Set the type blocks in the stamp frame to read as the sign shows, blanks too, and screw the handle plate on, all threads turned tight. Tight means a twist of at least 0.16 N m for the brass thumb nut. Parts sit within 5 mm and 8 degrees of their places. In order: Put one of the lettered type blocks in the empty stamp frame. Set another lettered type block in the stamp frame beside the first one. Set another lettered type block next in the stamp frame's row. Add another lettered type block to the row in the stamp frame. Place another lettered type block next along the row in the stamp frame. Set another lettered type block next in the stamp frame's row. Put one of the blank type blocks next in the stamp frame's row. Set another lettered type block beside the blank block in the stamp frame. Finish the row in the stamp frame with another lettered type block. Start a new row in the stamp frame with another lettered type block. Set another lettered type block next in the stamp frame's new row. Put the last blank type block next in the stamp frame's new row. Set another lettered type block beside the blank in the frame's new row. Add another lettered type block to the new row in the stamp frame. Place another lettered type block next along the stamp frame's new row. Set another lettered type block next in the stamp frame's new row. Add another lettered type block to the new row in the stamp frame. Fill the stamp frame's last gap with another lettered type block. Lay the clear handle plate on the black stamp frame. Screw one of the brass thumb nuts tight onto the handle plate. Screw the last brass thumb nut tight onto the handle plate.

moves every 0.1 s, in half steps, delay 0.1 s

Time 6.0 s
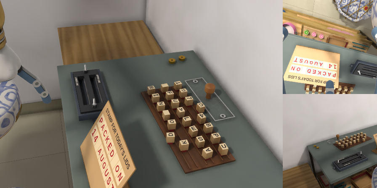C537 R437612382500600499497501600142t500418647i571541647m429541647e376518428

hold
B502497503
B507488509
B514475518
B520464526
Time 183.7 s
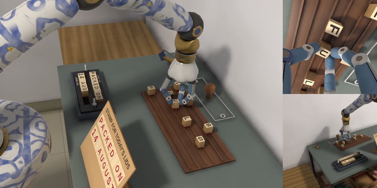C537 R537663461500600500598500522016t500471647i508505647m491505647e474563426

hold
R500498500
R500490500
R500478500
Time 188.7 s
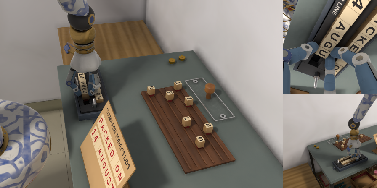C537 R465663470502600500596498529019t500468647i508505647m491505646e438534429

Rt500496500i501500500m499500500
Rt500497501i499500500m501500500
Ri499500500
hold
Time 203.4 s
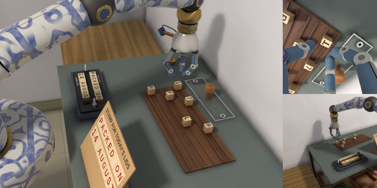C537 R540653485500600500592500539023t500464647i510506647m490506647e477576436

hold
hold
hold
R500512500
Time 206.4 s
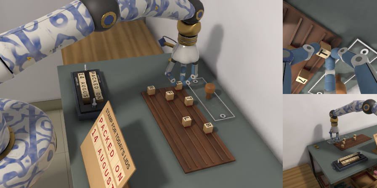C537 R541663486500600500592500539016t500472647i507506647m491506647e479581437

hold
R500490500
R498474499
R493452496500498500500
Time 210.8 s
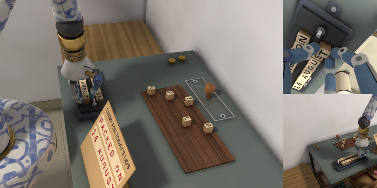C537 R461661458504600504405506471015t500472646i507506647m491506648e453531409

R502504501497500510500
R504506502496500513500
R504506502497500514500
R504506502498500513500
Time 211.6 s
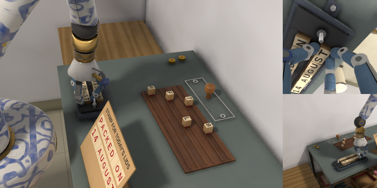C537 R462663459491600500405491470015t500472646i507506647m491506648e464537407

Rt500497500i503501500m497502500
Rt500495500
Rt500495500
Ri503502500m497501500
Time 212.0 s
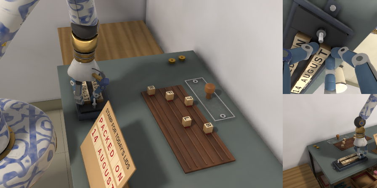C537 R462663458491600501405491470019t500470646i508506647m490507647e464537407

Rt500498500m497501500
Rt500501500i502502500m498501500
Rt500502500i503502500
Rt500504501
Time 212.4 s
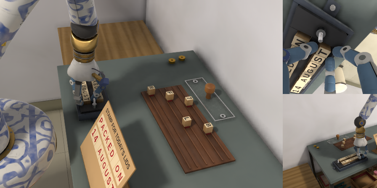C537 R462663458491600501405491470024t500468646i511508647m487508647e463537407

Rt500502501
hold
Rt500499500
Rt500499499
Rt500506500i507503499m492504499
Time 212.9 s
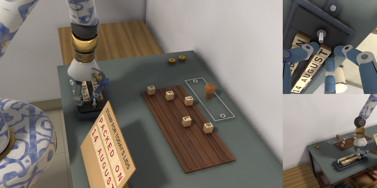C537 R462663459491600501405491471025t500471647i513509647m487508648e464537407

R500490500t500501500i512506499m488507499
R503476499t500497500i514506499m486507499
R514460494500506500500i510505500
R532448489500514500500m495503500
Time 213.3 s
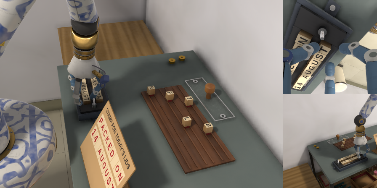C537 R462660458491600501405491471038t500471647i523514646m477513647e462536405

R562450479498532499500
R585462473499550497500
R595476469499560497500
R596488467499562497500
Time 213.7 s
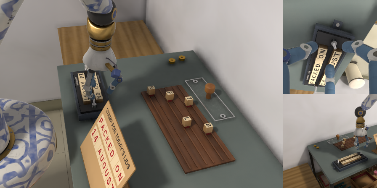C537 R477649453493600503400493500048t500468646i528516646m473516646e459532397

R599496466497564496500
R599498466497564496500
R598498468497564496500
R598500468496564498500
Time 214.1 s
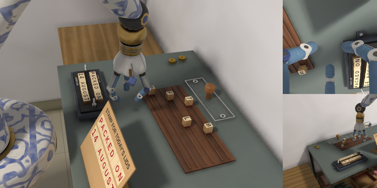C537 R497648447495600504409494542048t500468646i528516646m473516646e461534394

R598500468496562498500
R598500468497562496500
R598500468497564496500
R597500470496562498500
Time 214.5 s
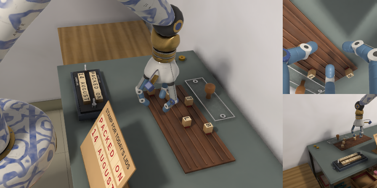C537 R521648438499600504445496583048t500468646i528516646m473516646e468539394

R598500468496562498500
R598500468496564498500
R598500468496562500500
R600502469496558500500
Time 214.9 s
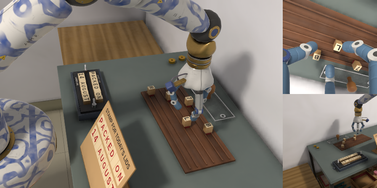C537 R543648430500600502490498599048t500468646i528516646m473516646e477548396

R595502471498542499500
R579500474499526497500
R546500483499512497500
R513500495
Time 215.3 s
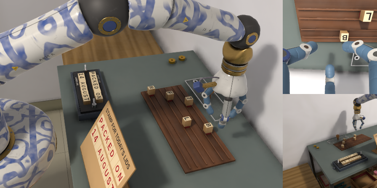C537 R561648424499600500518500598048t500468646i528516646m472516646e487564399

hold
hold
B500501500
B502507500
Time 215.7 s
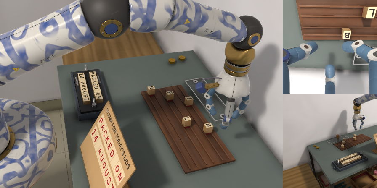C537 R562648424500600500519500598048t500468646i528516646m472516646e487565400

B506519500
B510532500
B513544499
B515551499
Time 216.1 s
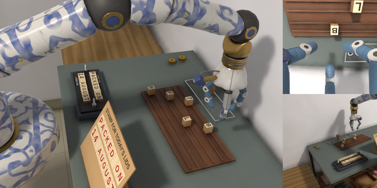C537 R562648434500600500519500598048t500468646i528516646m472516646e487565408

B516555499
B517557500
B516554500
B515549499
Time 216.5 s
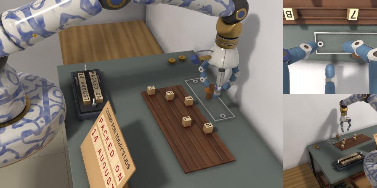C537 R563648457500600500519500598048t500468646i528516646m472516646e488565432

B512540499
B508528500
B504515500
hold
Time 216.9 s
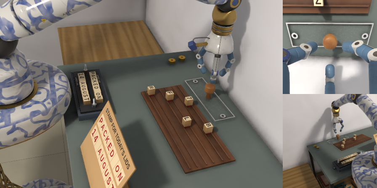C537 R563648476500600500519500598048t500468646i528516646m472516646e488565451

hold
hold
hold
R499514502
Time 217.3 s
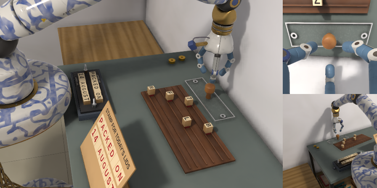C537 R563648476500600500519500598048t500468646i528516646m472516646e488565452

R501528503
R501526503
R500516500
hold
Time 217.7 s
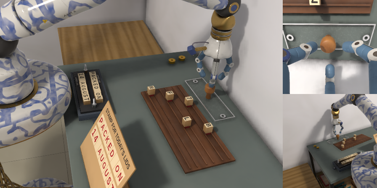C537 R563653476500600500519500598048t500468646i528516646m472516646e489567452

R500502500
hold
hold
R497506496t500502500i498499500m502499500
R495512491500502500500t500505500i496498500m504497500
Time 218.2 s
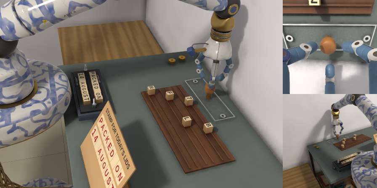C537 R563654476500600500519500598048t500468646i528516646m472516646e489567452

R496518494
R499522497t500501500i498499500m502499500
R500522500t500504499i494496498m506496498
R500518500t500501500i499499500m501500500
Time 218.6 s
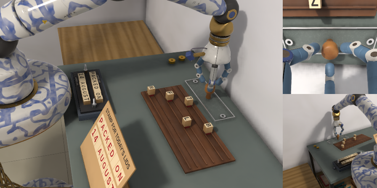C537 R562658475500600500520500598040t500472646i525514646m476514646e489568452

Rt500504499i496497499m505497499
R500502500t500499501i502501501m498501501
Ri501501501
hold
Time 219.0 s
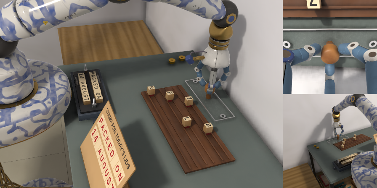C537 R562660475500600500520500598033t500475646i522512646m479512646e490569452

Rt500502500i499499500m502499500
Rt500505500i496498500m504498500
Rt500505500
Rt500505500i496498500m504498500
Rt500505500i496498500m504498500
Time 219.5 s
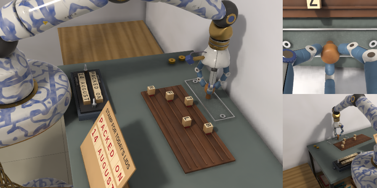C537 R562660475500600500520500598030t500477647i520512646m480512647e490569452

Rt500503499i497498499m503498499
Rt500508496i490494495m510494495
Rt500513493i483490490m517490490
Rt500515492i481489489m519489489
Rt500514493
Ri482490490
Rt500511495i485491492m515492492
Rt500509496i488493494m512493494
R500498500
R500488500
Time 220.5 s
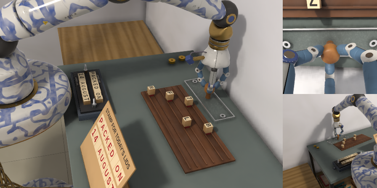C537 R562660475500600500520500598025t500480646i518511646m482510646e490569452

R498474499
R498450499
R500430500
R500416500t500511496i485492493m515492493
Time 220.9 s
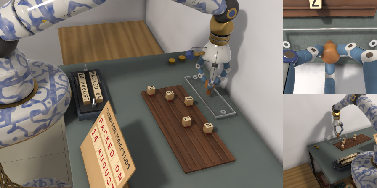C537 R562654475500600500520500598025t500480646i518511646m482510646e489566451

R499418502t500513495i484491492m516491492
R499448502t500514494i482490490m518490490
R500484500
hold
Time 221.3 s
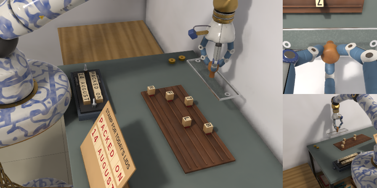C537 R562638475500600500520500598025t500480646i518511646m482510646e486561452

hold
hold
B500504500
B500508500
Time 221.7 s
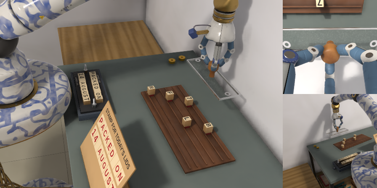C537 R562639475500600500520500598025t500480646i518511646m482510646e486561452

B500508500
hold
hold
B500501500
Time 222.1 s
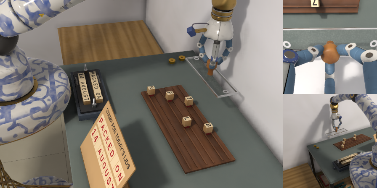C537 R562639478500600500520500598025t500480646i518511646m482510646e485561454

B500503500
B500504500
B500504500
B500505500
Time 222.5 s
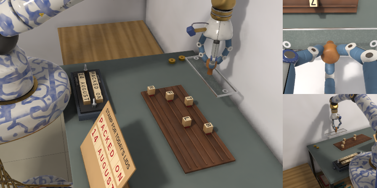C537 R561639479500600500520500598025t500480646i518511646m482510646e485561455

B500506500
B500507500
B500508500
B500508500
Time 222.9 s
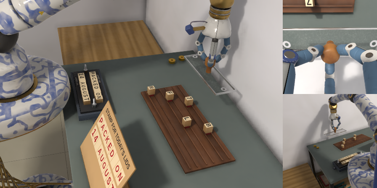C537 R561639481500600500520500598025t500480646i518511646m482510646e484561458

B500508500
B500509500
B500510500
B500510500
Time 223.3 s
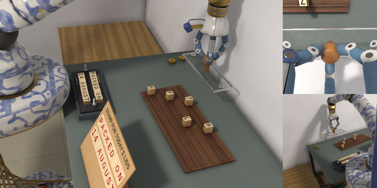C537 R559639485500600500520500598025t500480646i518511646m482510646e483561461

B500510500
B500511500
B500511500
B500511500
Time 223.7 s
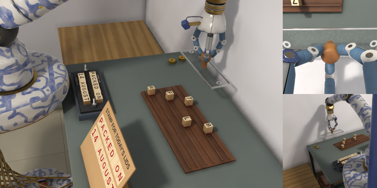C537 R558639490500600500520500598025t500480646i518511646m482510646e482561466

B500510500
B500510500
B500510500
B500510500
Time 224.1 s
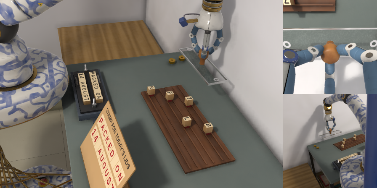C537 R557639494500600500520500598025t500480646i518511646m482510646e481561470

B500510500
B500509500
B500508500
B500508500
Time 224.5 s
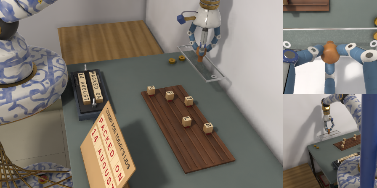C537 R556639498500600500520500598025t500480646i518511646m482510646e479561474

B500508500
B500507500
B500506500
Rm518491490 B500505500
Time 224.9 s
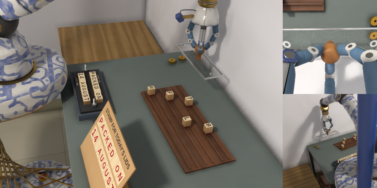C537 R555639502500600500520500598025t500480646i518511646m482510646e479561478

B500504500
B500503501
B500503500
hold
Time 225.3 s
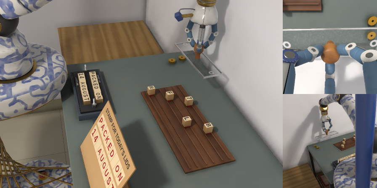C537 R554639503500600500520500598025t500480646i518511646m482511646e478561479

hold
hold
hold
hold
hold
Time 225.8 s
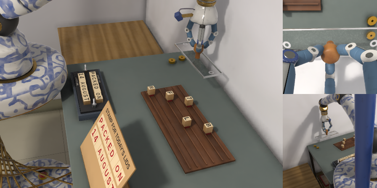C537 R554639503500600500520500598025t500480646i518511646m482511646e478561480

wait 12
Ri481491490m518491491
hold
R500496500
R500486500
R492472498
R472462493
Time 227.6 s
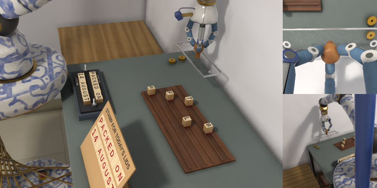C537 R554637503500600500520500598025t500480646i518511646m482511646e478561480

R444460486
R412472480500502500500
R390484475499504502500
R382492474501504503500
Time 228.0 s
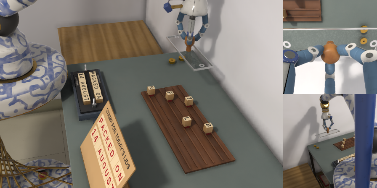C537 R543630501501600500520500598025t500480646i518511646m482511646e468546476

R382498474
R383500472500504504500
R381500471
R380498473
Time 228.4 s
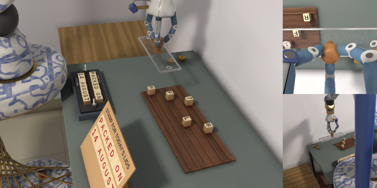C537 R520630496501600501522499597025t500480646i518511646m482511646e448530471

R382502474501504503500
R384510473
R394522475498502504500
R418540480498502504500
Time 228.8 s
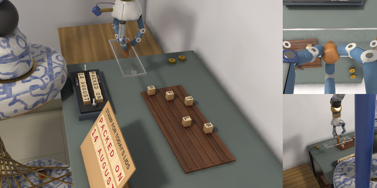C537 R494630490500600501525499597025t500480646i518511646m482511646e427520471

R450546489
R480526495
R494506499
hold
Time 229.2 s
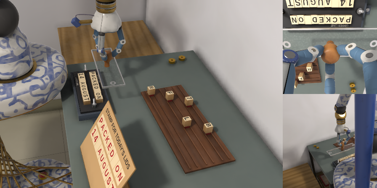C537 R478638486499600501526500597025t500480646i518511646m482511646e422519471

hold
B497499500
B488496500
B475492500
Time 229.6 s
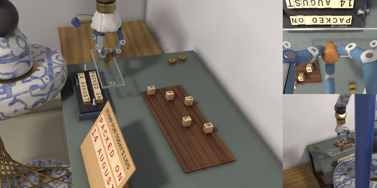C537 R478639486498600501526500597025t500480646i518511646m482511646e422519471

B467489500
B467489500
B478492500
hold
